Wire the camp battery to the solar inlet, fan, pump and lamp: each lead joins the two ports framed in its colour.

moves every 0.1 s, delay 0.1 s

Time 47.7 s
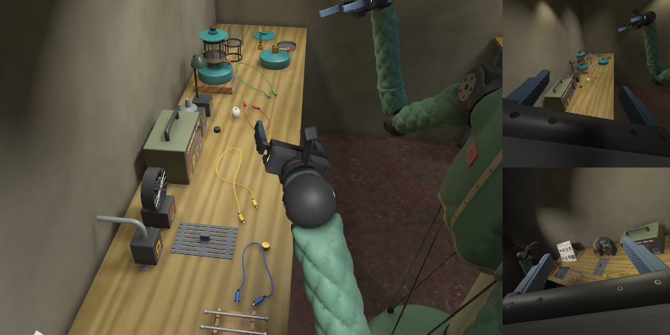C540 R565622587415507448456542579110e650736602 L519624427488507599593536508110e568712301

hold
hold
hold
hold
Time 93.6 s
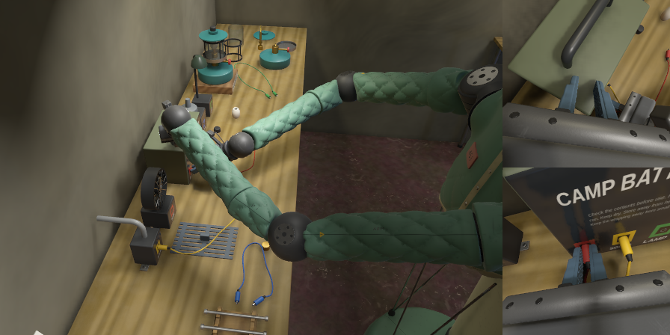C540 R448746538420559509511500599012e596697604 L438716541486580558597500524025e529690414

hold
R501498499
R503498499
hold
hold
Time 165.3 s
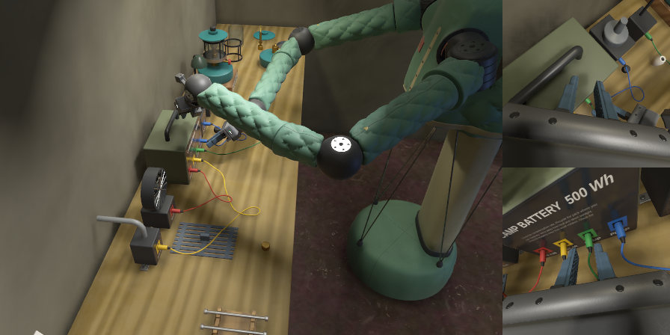C540 R462737568421561491508524597026e558687686 L445706569470579553587500550026e563669465

R533464514507491502500e499477526 L540502487508490505500
R532465517508490501500 L542509486508489506500
R532465520508490502500 L542511486508490506500
R532467526508489503500 L542512486508490506500
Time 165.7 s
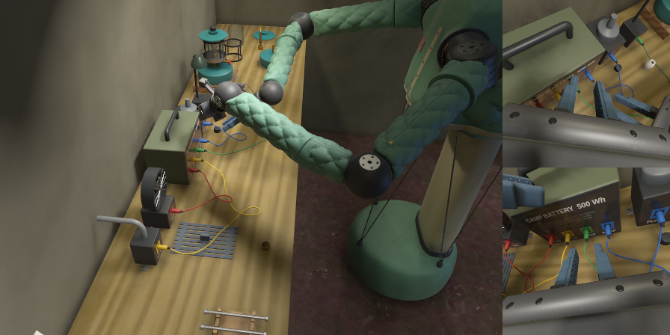C540 R479719575421559486492512599026e558674704 L465707562453569555577501564026e582671444

R529475531508489502500e509477538 L541511487507490506500
R524485537507490502500e512480539 L540510487506490506500
R518495538506492503500e514488536 L535510488505492505500
R510502531503495502500e512496526 L527508491504496503500
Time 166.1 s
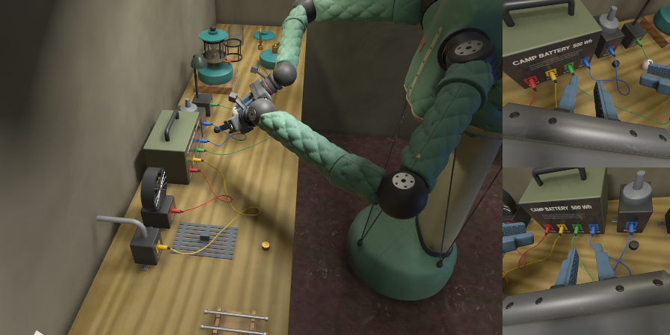C540 R489713588421558481479502598026e562666718 L480712557441560554568501574026e595673435

R505504522e509502517 L518506494
R502502510 L508502498
L502499500500500500500
R501499501501500500500
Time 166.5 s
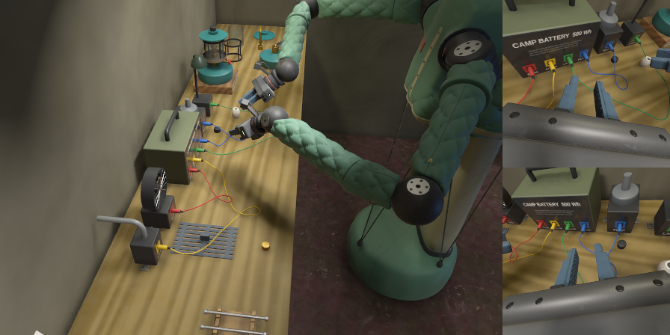C540 R490714595421557480475500597026e567665727 L486714554438557554566500575026e603674430

L502498501
hold
hold
hold
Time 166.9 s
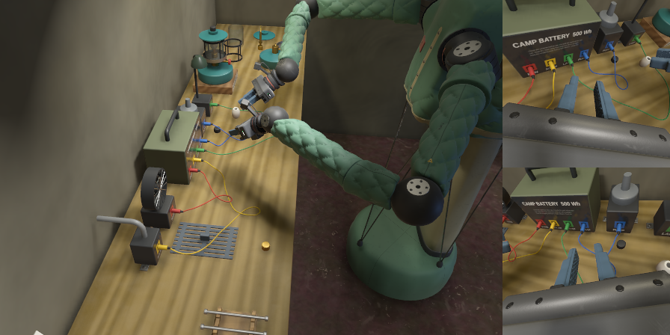C540 R490714595421558480475500597026e567664727 L486714554438557554566500575026e603674430

R501499500 L501498503
R501499500
hold
hold
hold
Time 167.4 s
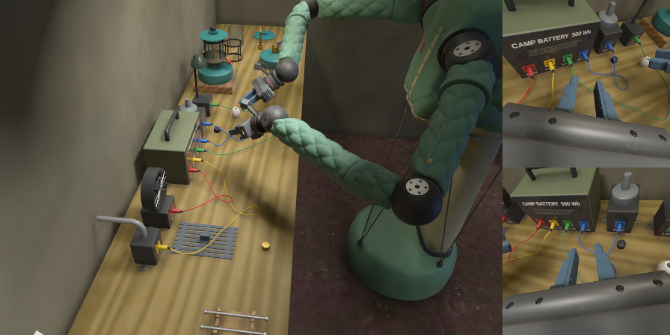C540 R490714595421558480475500597026e566665727 L486714555438557554566500575026e603674430

hold
hold
hold
hold
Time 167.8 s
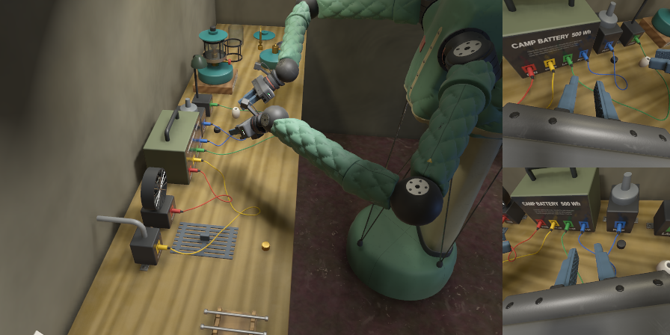C540 R490714595421558480475500597026e566665727 L486714555438557554566500575026e603674430

hold
hold
hold
hold
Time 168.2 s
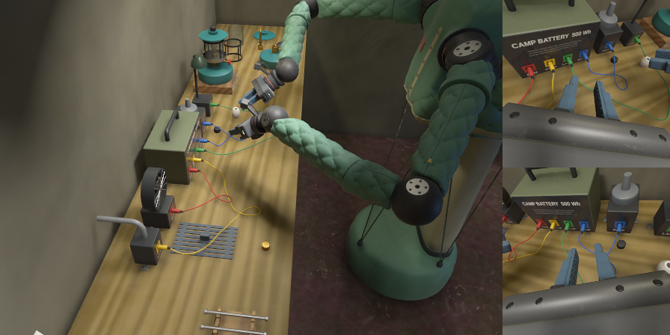C540 R490714595421558480475500597026e566665727 L486714555438557554566500575026e603674430

done
